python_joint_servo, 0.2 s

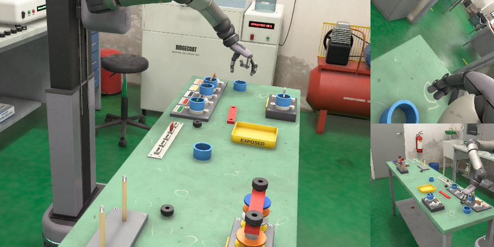R joints 104 8 55 86 -116 -56 97, 565 55 76, 0 0 -100, 100 -8 0, 63, tips 13 2 104, 20 77 105, 5 77 105, -8 34 55. Torso joints 820. Base. Camera 579 -1645 576, -12 91 -40, 99 16 6
arm.servo_j([1.811, 0.146, 0.961, 1.500, -2.019, -0.981, 1.698])
arm.gripper.move(0.063)
arm.move_thumb(0.013, 0.002, 0.104)
arm.move_index(0.020, 0.077, 0.105)
arm.move_middle(0.005, 0.077, 0.105)
arm.move_ring(-0.008, 0.034, 0.055)
torso.move(0.820)
base.move(0.000, 0.000, 0.000)

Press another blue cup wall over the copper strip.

arm.servo_j([1.768, 0.127, 0.935, 1.477, -2.061, -0.959, 1.735])
arm.move_thumb(0.013, 0.001, 0.104)
